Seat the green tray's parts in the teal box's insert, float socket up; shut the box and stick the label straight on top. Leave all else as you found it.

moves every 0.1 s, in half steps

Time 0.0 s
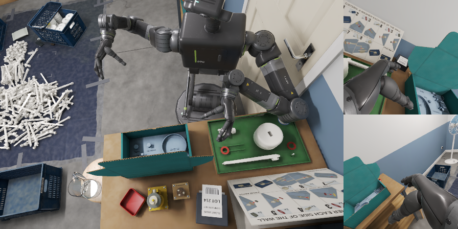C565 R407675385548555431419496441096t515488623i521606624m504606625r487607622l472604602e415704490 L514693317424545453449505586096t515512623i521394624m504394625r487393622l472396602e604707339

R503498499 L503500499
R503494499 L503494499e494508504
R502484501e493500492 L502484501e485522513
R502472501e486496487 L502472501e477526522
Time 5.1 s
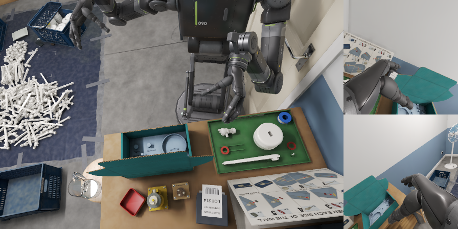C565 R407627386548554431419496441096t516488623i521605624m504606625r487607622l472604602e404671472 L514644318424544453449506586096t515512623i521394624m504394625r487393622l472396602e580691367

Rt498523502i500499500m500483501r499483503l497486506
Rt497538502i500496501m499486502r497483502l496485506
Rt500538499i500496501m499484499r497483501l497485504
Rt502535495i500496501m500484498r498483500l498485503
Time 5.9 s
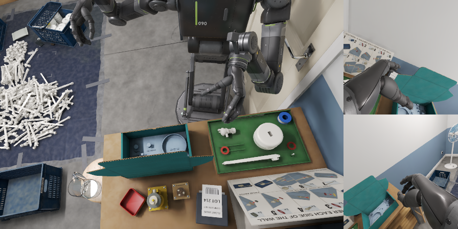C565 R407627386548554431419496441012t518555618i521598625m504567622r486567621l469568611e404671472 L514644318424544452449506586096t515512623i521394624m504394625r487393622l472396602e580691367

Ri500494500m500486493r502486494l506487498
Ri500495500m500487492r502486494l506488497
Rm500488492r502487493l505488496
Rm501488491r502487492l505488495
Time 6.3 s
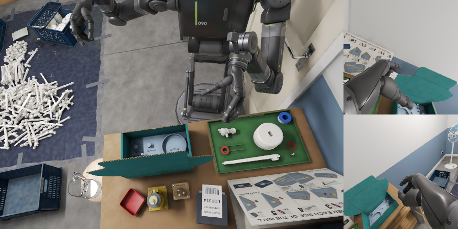C565 R407627386548554431419496441000t519556618i521591625m505550613r488549614l476552608e404671472 L514644318424544452449506586096t515512623i521394624m504394625r487393622l472396602e580691367

Rm501489490r502488491l504488494
Rm501490490r501489490l504489493
R505496498m500491489r501490490l504490493
Rm500491489r501491489l503493494
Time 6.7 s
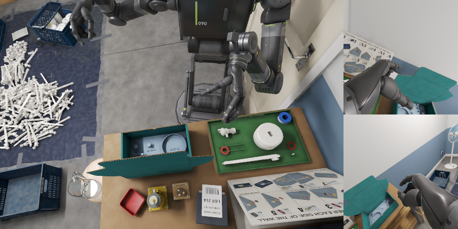C565 R407627386548554431419496441000t519556618i521591625m505539603r490534602l480538600e404671472 L514644318424544452449506586096t515512623i521394624m504394625r487393622l472396602e580691367

R503496497m500492489r501491489l503495495
Rm500493489r501494490l503497496
Rm500495490r501496492l503498496
Rm500496491r500498494l503499497
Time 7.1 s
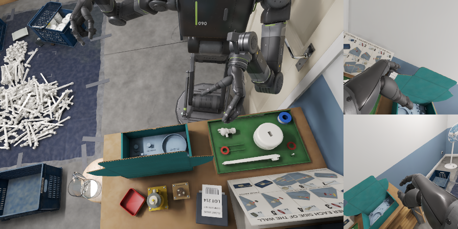C565 R407626386548554431419496441000t520556618i521591625m505532592r492526590l481532594e404671472 L514644318424544452449506586096t515512623i521394624m504394625r487393622l472396602e580691367

Rm500498492r500499494l502500497 B500498501
Rm500499493r500500495l502500497 B500492504
Rm500499493r500500495l502500497 B500483509
Rm500499493r500501495l503500496 B500473514
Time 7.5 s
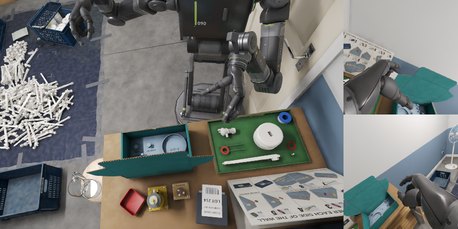C565 R406626385548554431420496440000t520556617i521591625m505532587r492526584l481530590e400671471 L514644318424544452448505586096t515512623i521394624m504394625r487393622l472396602e578691368

R492502498500500500500m500500493r500501495l503500496 B500464519
Rr500501495l503500496 B500456523
Rm501500494r500501495l502500496 B500449526
Rm501500494r500501495l502500496 B500445528
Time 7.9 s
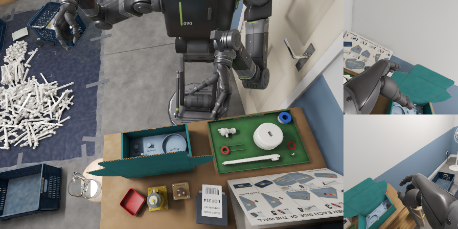C565 R392626380553554434424496435000t520556617i521591625m505532582r492527578l482530585e381671466 L503644321428544447443506582096t515512623i521394624m504394625r487393622l472396602e565691374

Rm501501494r499501495l502500495 B500442530
Rm500501494r499502496l502500495 L503500497 B501440531
Rm500501494r499502496l502500495 B501439531
Rm500501495r500502496l502500495 B501440531
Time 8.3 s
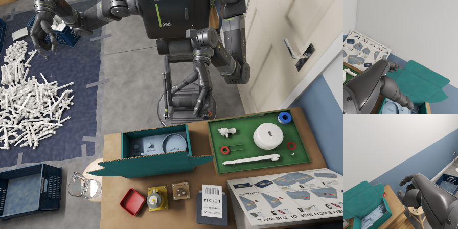C565 R372626373558554439430496429000t520557617i521591625m505534578r491529572l482529579e355671457 L489644323433544441436506577096t515512623i521394624m504394625r487393622l472396602e546691381

Rm500501495r500502496l502500495 B500443530
Rm500501495r500503497l502500495 B500448527
Rr499502498l502501496 B500452524
Rl501501496 B500460520
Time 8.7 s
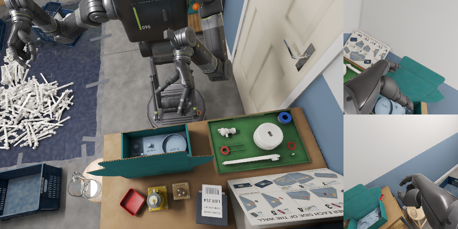C565 R356627364563554444436496423000t520556617i521591625m505536574r491533567l482529574e332670447 L475644323438544436430506572096t515512623i521394624m504394625r487393622l472396602e529691387

Rl501501496 B500468516
Rl501501496 B500477512
Rl501501496 B500486508
Rl501501496
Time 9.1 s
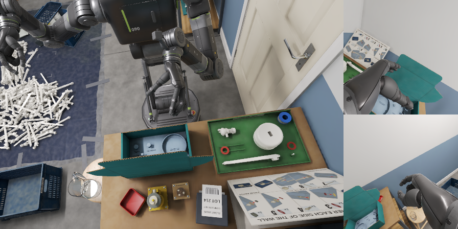C565 R348627359565554447439496421000t519556617i521591625m505536574r491533567l481530570e321670441 L469644323440545433428506569096t515512623i521394624m504394625r487393622l472396602e521691389

Rl501502496
Rl501502496
Rl501502496
Rl501502496
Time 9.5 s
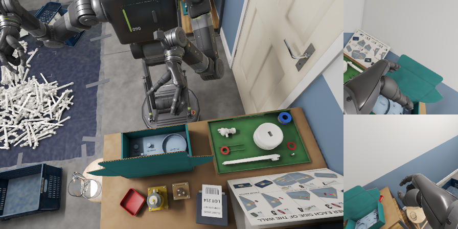C565 R349626359565554447439495421000t519556617i521591625m505536574r491533567l480532565e321670441 L471644323440544433428505569096t515512623i521394624m504394625r487393622l472396602e520691389

hold
hold
hold
hold
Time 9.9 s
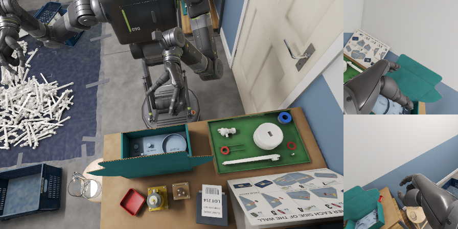C565 R348627359565554447439496421000t519556617i521591625m505536574r491533567l480534563e321671441 L470644323440544433428506569096t515512623i521394624m504394625r487393622l472396602e520691388

hold
R502500496
R500502491500498500500
R500504485499496497500e502508490
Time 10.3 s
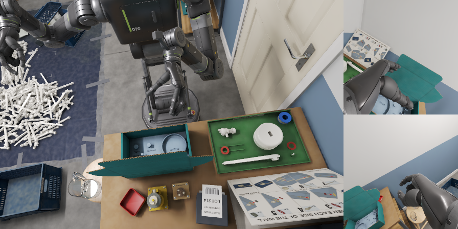C565 R348627359565554447439496421000t519556617i521591625m505536574r491533567l480534562e321671441 L470644323440544433428506569096t515512623i521394624m504394625r487393622l472396602e520691388

R501506478499494497500e505512485
R501510470497492497500e507514481
R501514463497488497500e506514477
R504518458498488495500e506518472
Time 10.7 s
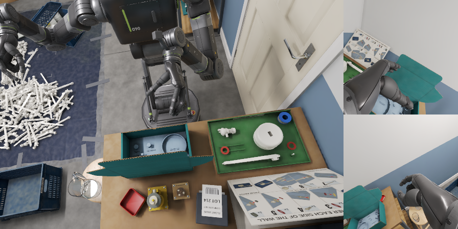C565 R348629353569552450444496417000t519556617i521591625m505536574r491533567l480534562e322673438 L470644323440544433428506569096t515512623i521394624m504394625r487393622l472396602e520691388

R507520451497486497500e509518467 L501498498
R511524443497486497500e510518463
R513530438496484498500e512518459
R518534431498484499500e512518455
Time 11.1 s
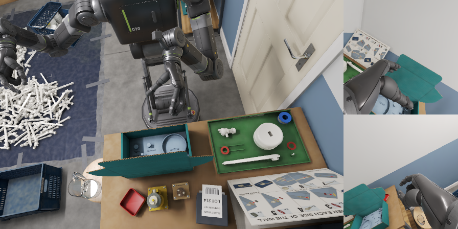C565 R349633344575549456451496413000t519556618i521591625m505536574r491533567l480534562e324677430 L470644323440544433428506569096t515512623i521394624m504394625r487393622l472396602e520691388

R525538426497482501500e514516451
R533540423497482503500e514516449
R540546422496482505500e517516448
R547546421496482505500e518512447
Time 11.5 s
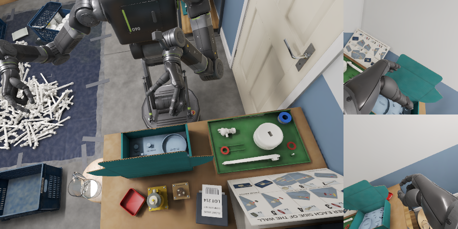C565 R356643328580550467465494407000t519556618i521591625m505536574r491533567l480534562e326679420 L470644323440545433428506569096t515512623i521394624m504394625r487393622l472396602e520691388

R554548421496480509500e519508445
R559550424495480511500e518504442
R563552425496482514500e519504445
R566554429495482515500e519500445
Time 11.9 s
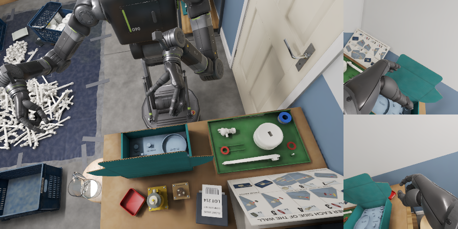C565 R367654312581555477479489403000t519556618i521591625m505536574r491533567l480534562e330680408 L470644323440545433428506569096t515512623i521394624m504394625r487393622l472396602e520691388

R568550434494482517500e518494447
R567550440493482519500e516492450
R563548450493484519500e516490455
R558546454493486519500e515490458
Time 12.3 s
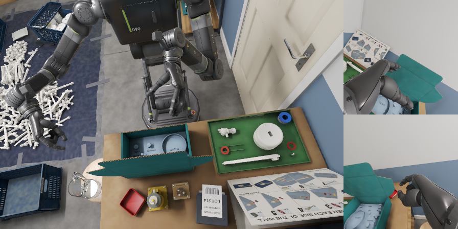C565 R380665300576564485494484401000t519556618i521591625m505536574r491533567l480534562e333678397 L470644323440545433428506569096t515512623i521394624m504394625r487393622l472396602e520691388

R553542461493486519500e513488462
R546538466495488520500e512488464
R539534472495490520500e510486469
R535530476494490517500e509488476
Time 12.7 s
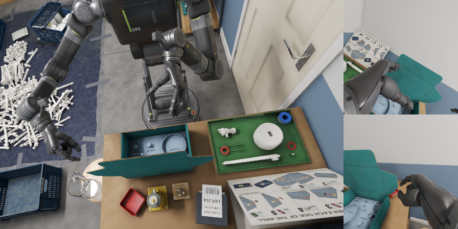C565 R389674292567573490506481402000t519556618i521591625m505536573r491533567l480534562e336676390 L470644323440545434428505569096t515512623i521394624m504394625r487393622l472396602e520691388

R528524482493492515500e507490479
R521518488495494511500e505492485
R515512491496496509500e503494488
R509506495e501494494
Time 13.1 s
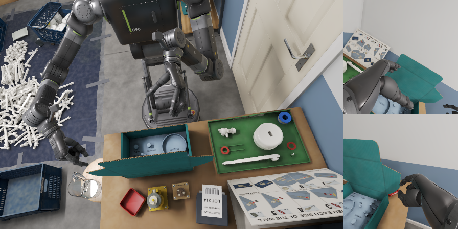C565 R393678289561578491512479403000t519556618i521591625m505536573r491533567l480534562e337674386 L470644323440545434428505569096t515512623i521394624m504394625r487393622l472396602e520691388

R504502500499498502500e502498496
hold
hold
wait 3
R502496505
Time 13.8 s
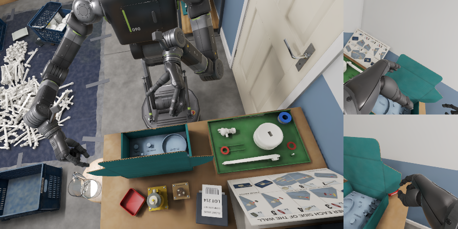C565 R393679289561579491513479403000t519556618i521591625m505536573r491533567l480534562e337674386 L470644323440544434428505569096t515512623i521394624m504394625r487393622l472396602e520691388

hold
hold
hold
L532520493504506486500t500497501i500503501m500504500r500504500l500503502e552492511
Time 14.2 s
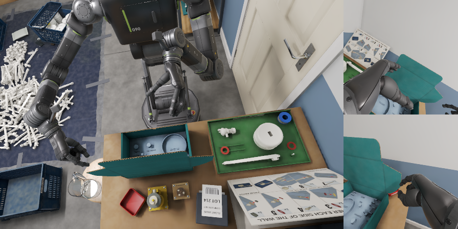C565 R393679289561579491513479403000t519556618i521591625m505536573r491533567l480534562e337674386 L470644323440545434428505569096t515512623i521394624m504394625r487393622l472396602e520691388

L563542483508512473500t500491501i500509501m500509500r500510500l500507504e590488528
L585554477511514467500t500488501i500511501m500512500r500512500l500509504e603488540
L582554478511514467500t500488500i500512500m500512500r500512500l501509504e588488543
L578554479511514467500t500489500i500511500m500512500r500512500l501508503e580484541
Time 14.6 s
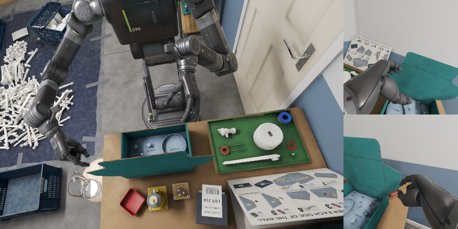C565 R393679289561579491513479403000t519556618i521591625m505536573r491533567l480534562e337674386 L484655319445560442436515576079t515500624i521406626m504406625r488406622l472405607e538689395

L574554477510514465500t500488500i500511500m500512500r500512500l500509502e574478540
L577554476510514465500t500486500i500512500m500512500r500512500l500512502
L577554476509514467500t500488500i500511500m500512500r500512500l500514501
L578554479511514467500t500489500i500512500m500512500r500512500l500512500
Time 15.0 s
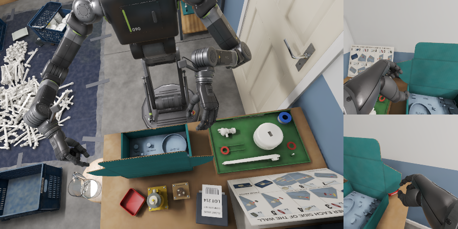C565 R393679289561579491513479403000t519556618i521591625m505536573r491533567l480534562e337674386 L499667313456576452449523583050t515485624i521421626m504420625r488420622l472419610e552684403

L576556478511514467500t500491500i500507500m500507500r500505500l500509500
L576554478509514467500t500498500i500506500m500505500r500505500l500504500
L574556477510514465500t500497500m500503500r500503500l500502500
L576554478510512465500m500501500
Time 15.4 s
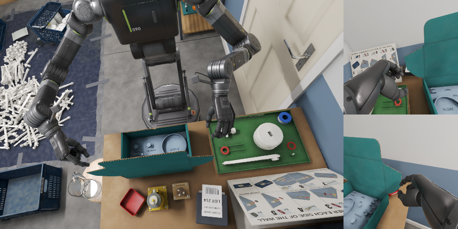C565 R393679289561579491513479403000t519556618i521591625m505536573r491533567l480534562e337674386 L515679309471588461464527589035t515479624i521429626m504429625r488428622l472427609e561679408

L574554477511512467500t501486497i500508498m500504499
L574556477511514467500t500499500i500501500m500501500
L574556477509514467500t500501500
L574556477510514465500t499505501
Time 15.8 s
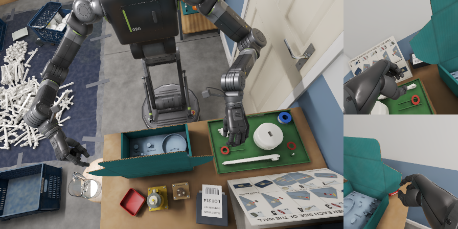C565 R393679289561579491513479403000t519556618i521591625m505536573r491533567l480534562e337674386 L531691304490595470479528594027t515474624i521432625m504431625r488430622l472428609e565674409

L568552481510512469500
L545534488506508478500
hold
L501498503
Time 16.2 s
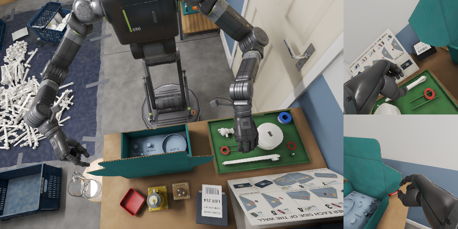C565 R393679289561579491513479403000t519556618i521591625m505536573r491533567l480534562e337674386 L541699301503597474489526596030t515476624i521431626m504431625r488430622l472428609e566673409

hold
hold
hold
hold
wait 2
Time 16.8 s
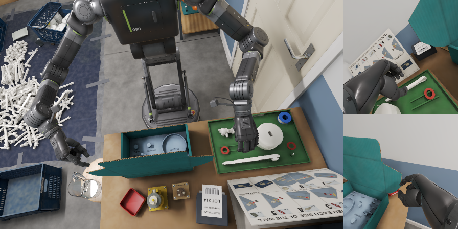C565 R393679289561579491513479403000t519556618i521591625m505536573r491533567l480534562e337674386 L541699301503597474489526596030t515476624i521431626m504431625r488430622l472428609e566673409

L499526482
L502554461
L502570453e468518468
L502568457500502500500
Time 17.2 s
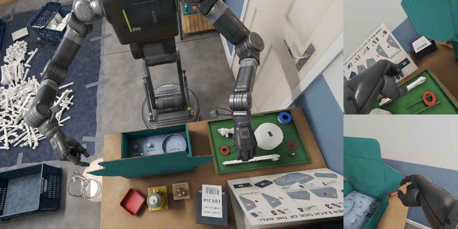C565 R393679289561579491513479403000t519556618i521591625m505536573r491533567l480534562e337674386 L541709293503597475489525596030t515476624i521431626m504431625r488430622l472428609e562675405

L503564470
L501558483
L501534494
L500512500
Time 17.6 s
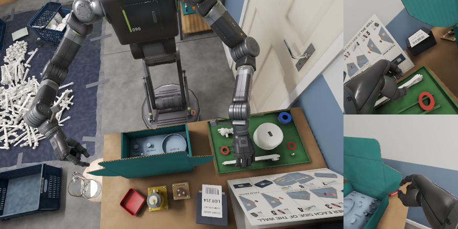C565 R393679289561579491513479403000t519556618i521591625m505536573r491533567l480534562e337674386 L541719290503597475490525596030t515476624i521431626m504431625r488430622l472428609e557678402

hold
hold
hold
L498510504500498500500
L497520507
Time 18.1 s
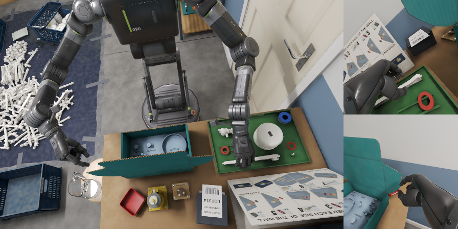C565 R393679289561579491513479403000t519556618i521591625m505536573r491533567l480534562e337674386 L541720290503597475489526596030t515476624i521431626m504431625r488430622l472428609e557679402

L497526507
L500522504
hold
L501504503
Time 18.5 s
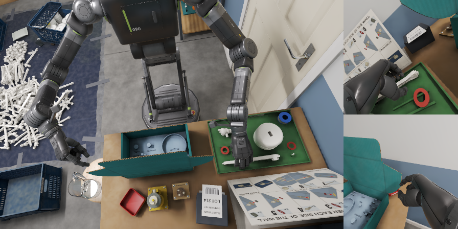C565 R393679289561579491513479403000t519556618i521591625m505536573r491533567l480534562e337674386 L541724291503597475489526596030t515476624i521431626m504431625r488430622l472428609e556681403

hold
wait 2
Lt500495500i500506500m500505500r500505500l500505500
hold
Li500506500m500505500r500505500l500505500
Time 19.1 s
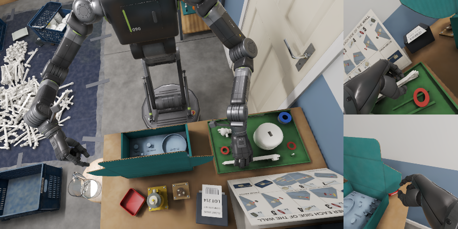C565 R393679289561579491513479403000t519556618i521591625m505536573r491533567l480534562e337674386 L541724291503597475489526596021t515472624i521436626m504435625r488434622l472432609e556681403

Lt500496500i500506500m500505500r500505500l500505500
Lt500497500i500506500m500505500r500505500l500505500
Lt500497500i500506500m500505500r500505500l500505500
Lt500496500i500507500m500505500r500505500l500506500
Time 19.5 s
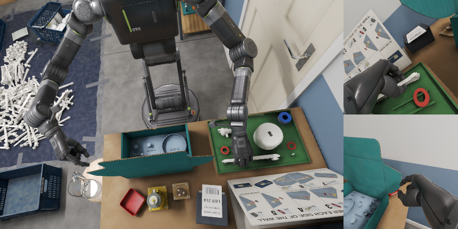C565 R393679289561579491513479403000t519556618i521591625m505536573r491533567l480534562e337674386 L541724291503597475489526596012t515468624i521442626m504440625r488440622l472438609e556681403

Lt500496500i500506500m500505500r500505500l500506500
Lt500501500i500502499m500505500r500505500l500506500
Lt500495499i500506498m500501499r500507500l500507500
Lt501485495i499510496m500503498r500507500
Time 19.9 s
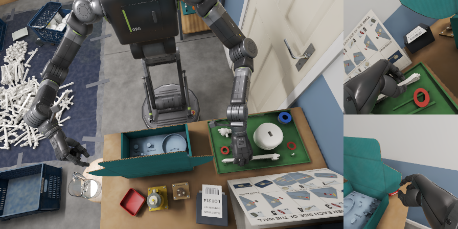C565 R393679289561579491513479403000t519556618i521591625m505536573r491533567l480534562e337674386 L541724291503597475489526596010t515469625i521445626m504444625r487446622l472446610e556681403

Lt503474491i499513495m500504497r500505499
Lt503472489i499514494m500505497r501505498
Lt503476491i499513495m500504498r501506497l501501500
Lt502478492r501505498
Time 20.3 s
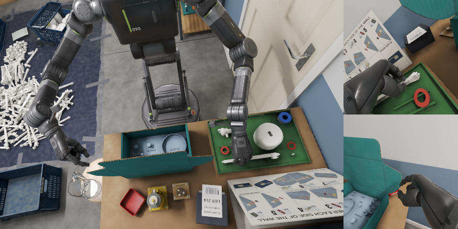C565 R393679289561579491513479403000t519556618i521591625m505536573r491533567l480534562e337674386 L541724291503597474489526596002t516463623i521447625m504445624r487446623l472448609e556681403

Lt501484495i498511496m500502500
Lt500492498i499507498
Lt500498499i500504498m501500500
hold
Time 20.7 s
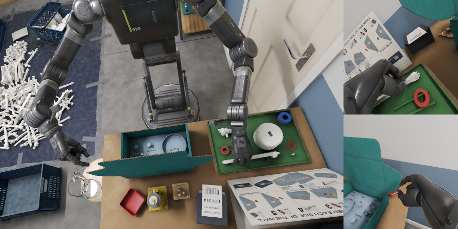C565 R393679289561579491513479403000t519556618i521591625m505536573r491533567l480534562e337674386 L541724291503597474489526596004t515465624i521447625m504445624r487447623l473448609e556680403

hold
Lt500494499i500502500m500499501
L502498501500500500500r500503498
hold
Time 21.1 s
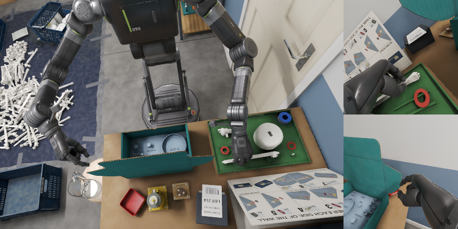C565 R393679289561579491513479403000t519556618i521591625m505536573r491533567l480534562e337674386 L541723291503597474489526596004t515465624i521447626m505444625r487449621l473448609e556680403

Lr501504498
Lt500494498i499505498m500502499r500501500l500502500
Lt500495499i499505499
L501504503t500498500i500502500m500501500l500501500
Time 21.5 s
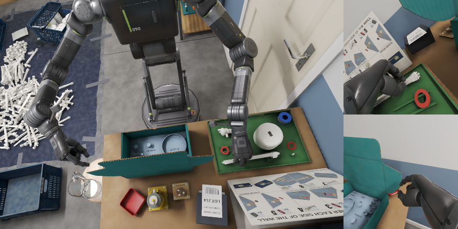C565 R393679289561579491513479403000t519556618i521591625m505536573r491533567l480534562e337674386 L541723290503597474489526596002t515464624i521448626m504445625r487449621l473450609e556680403

L501506503t500501500i501499500m500499500r500500499l500498500
Lt500502500i501497500m500498501r500499500l500497500
Lt500502500i500497500m500496501r500497500l500496500
Lt500503500i500496500m500496500r500496500l500496500
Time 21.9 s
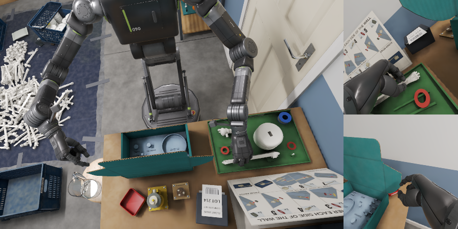C565 R393679289561579491513479403000t519556618i521591625m505536573r491533567l480534562e337674386 L541723291503596474489526596006t515466624i521446626m504443625r487449621l473447609e556680403

Lt500505500i500494500m500495500r500495500l500495500
Lt500510500i500481500m500490500r499484500l500487500
Lt500509500i500482499m500490500r500485500l500488500
Lt500505500i499486498r501487500
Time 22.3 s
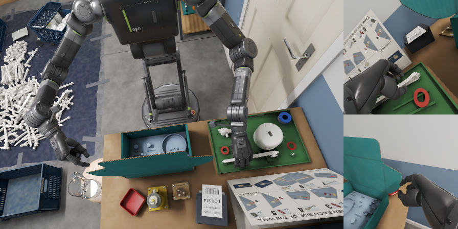C565 R393679289561579491513479403000t519556618i521591625m505536573r491533567l480534562e337674386 L541724291503597474489526596030t515475624i521428625m504432625r487433621l473434609e556681403

Lt500502500i500498499l500492500
Li500503500r500498501
Li500504501r500500501
hold
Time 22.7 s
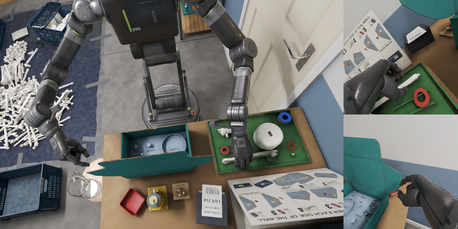C565 R393679289561579491513479403000t519556618i521591625m505536573r491533567l480534562e337674386 L541724291503597474489526596031t515476624i521430625m504431625r488430622l473428610e556681403

hold
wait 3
L499500506494496499500
L499502513489492499500
L500508515485492500500
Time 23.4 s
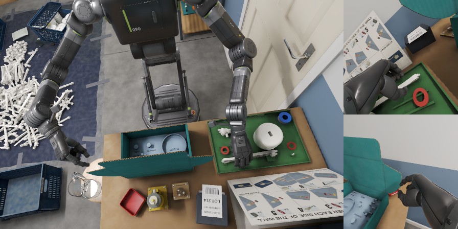C565 R393679289561579491513479403000t519556618i521591625m505536573r491533567l480534562e337674386 L541725291504596471487529595031t515476624i521430625m504431625r488430622l473428610e555682405

L499508511485492500500
L499506506489494499500
hold
hold
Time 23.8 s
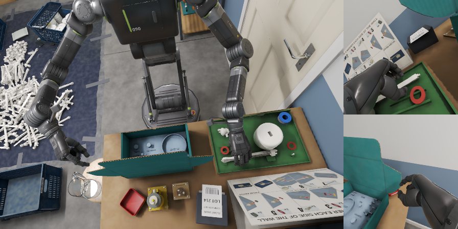C565 R393679289561579491513479403000t519556618i521591625m505536573r491533567l480534562e337674386 L541726292505593464483536592030t515476624i521430625m504431625r488430622l473428610e554686409

L501500503
hold
hold
Lt500496500i500504500m500505500r500506500l500505500
hold
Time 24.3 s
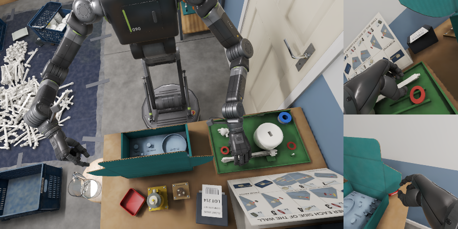C565 R393679289561579491513479403000t519556618i521591625m505536573r491533567l480534562e337674386 L541726292505593464483536592026t515474624i521432625m504433625r488433622l472430610e554686409

Li500505500r500506500l500505500
Lt500497500i500505500m500505500r500506500l500506500
Lt500497500i500505500m500505500r500506500l500506500
Lt500497500i500505500r500506500l500506500
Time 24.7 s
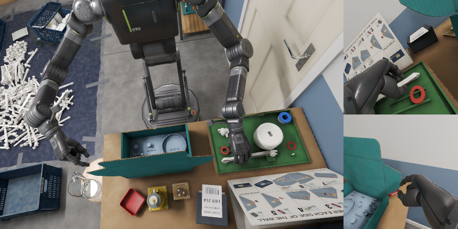C565 R393679289561579491513479403000t519556618i521591625m505536573r491533567l480534562e337674386 L541726292505593464483536592017t515470624i521438625m504439625r488440622l472438610e554686409

Lt500496500i500505500m500505500r500506500l500506500
Li500505500m500505500r500506500l500506500
Lt499499500i500505500r500504499l500506500
Lt500501500i500505500m500505500r500500499l500505500
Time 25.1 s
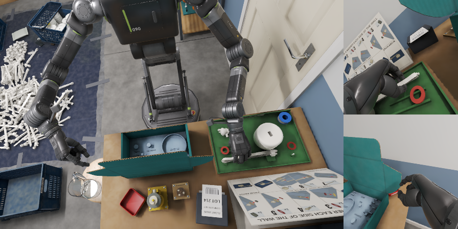C565 R393679289561579491513479403000t519556618i521591625m505536573r491533567l480534562e337674386 L541726292505593464483536592011t515470625i521444626m504443626r488444622l472445610e554686409

Li500505500m499500500
Lt500497500i500503500m499500500r500501500l501502500
Lt501486497i500504498m500502499r500501500
Lt502477493i499509496m501505498r500502499
